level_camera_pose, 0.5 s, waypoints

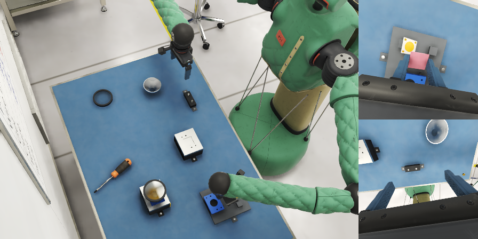R 79 1518 1134, 0 100 0, -49 0 87, 110. L 293 1701 629, 33 93 14, 41 0 -91, 37. Base. Camera 1766, 4 87 50, 100 -5 0
R520880533500600500451500587110 L573925407533593514541500409037 B500500500

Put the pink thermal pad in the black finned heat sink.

L545918449511599505541500409035
